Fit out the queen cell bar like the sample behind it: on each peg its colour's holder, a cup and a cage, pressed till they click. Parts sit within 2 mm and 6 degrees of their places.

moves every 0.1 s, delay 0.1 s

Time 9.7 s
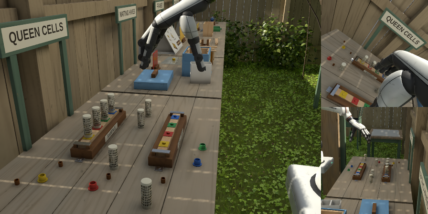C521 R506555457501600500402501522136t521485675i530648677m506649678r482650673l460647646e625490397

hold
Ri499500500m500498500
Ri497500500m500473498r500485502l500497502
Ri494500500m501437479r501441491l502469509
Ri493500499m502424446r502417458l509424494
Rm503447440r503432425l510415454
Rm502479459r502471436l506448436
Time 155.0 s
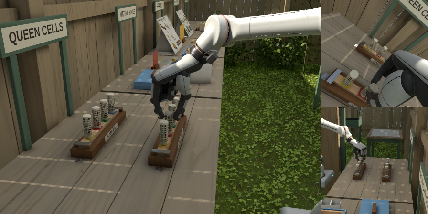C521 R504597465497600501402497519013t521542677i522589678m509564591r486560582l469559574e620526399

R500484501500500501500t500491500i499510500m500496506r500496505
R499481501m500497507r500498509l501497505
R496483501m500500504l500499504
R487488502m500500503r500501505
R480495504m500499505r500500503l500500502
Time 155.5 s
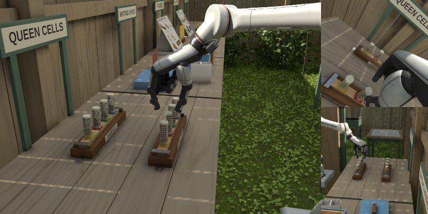C521 R501588466496600501402496519026t521533677i521600679m510561599r486557591l469557580e619526400

R481500504l501500502
R486502503m499500503l501500502
R494504501m499501502l501500502
R499505500l500500502
R501506500m500502502
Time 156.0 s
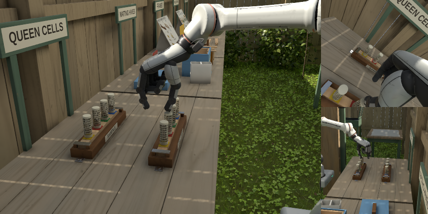C521 R495590467497600501402497519026t521533677i521601679m509560604r486557593l470556582e614526404

R501509500l500499502
R500513500
R500517500l501499501
R500521500t500498501
R500524500
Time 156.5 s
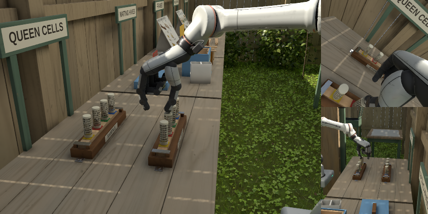C521 R495590467497600501402497519026t521534676i521601679m509562605r486557593l470555585e614526404

R499525500
R499523500
R499514500t499496502
R499503500t499495502
R499495499
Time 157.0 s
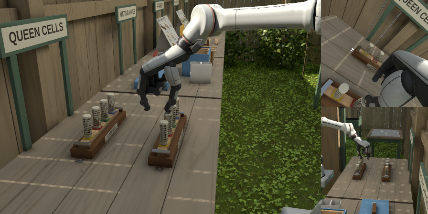C521 R496590467499600500402499520025t522535676i521601679m509562605r486557593l470555585e613526405

R500488499
R501488500t500499500
Rt500502499
hold
hold
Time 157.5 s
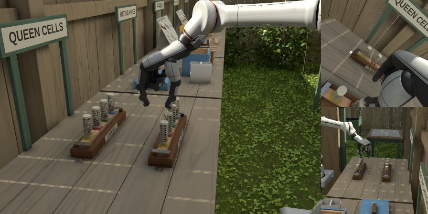C521 R495587467496600501402496519028t521532677i521601679m509562605r486557593l470555585e614526404

R502495499
R504490499
R509483498
R515477497
R525471495
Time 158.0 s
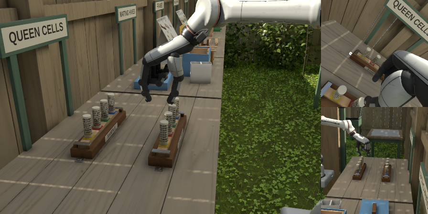C521 R498582467496600501402496519027t521533676i521601679m509562605r486557593l470555585e616526403

R534469494
R540471492
R541476492
R535482493
R529488494
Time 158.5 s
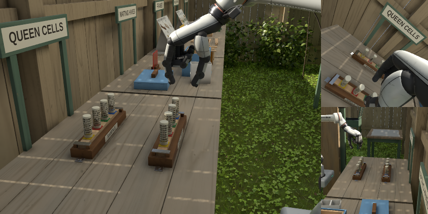C521 R517567463495600501402495519027t521533676i521601679m509562605r486557593l470555585e626527393

R520494496
R513497497
R506500499
hold
hold
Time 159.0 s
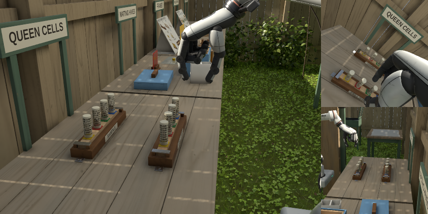C521 R525564461495600501402495519027t521533676i521601679m509562605r486557593l470555585e630529387

hold
hold
hold
hold
hold
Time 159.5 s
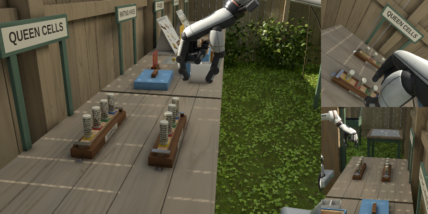C521 R525565461496600501402496519027t521533676i521601679m509562605r486557593l470555585e629529388

hold
hold
hold
hold
hold
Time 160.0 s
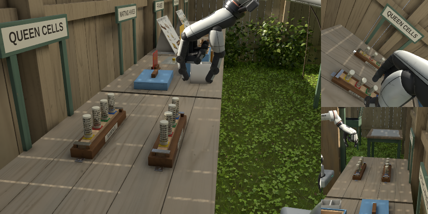C521 R525565461496600501402496519027t521533676i521601679m509562605r486557593l470555585e629529388

done
